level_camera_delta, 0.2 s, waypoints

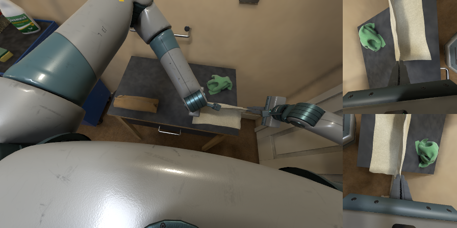R 421 608 303, -9 85 51, 14 -50 85, 2. L 142 609 343, 23 87 44, -14 48 -87, 2. Base. Camera 1470, 0 91 41, 100 0 0

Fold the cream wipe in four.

R490550450531500495503 L495545450531500495498 B500500500
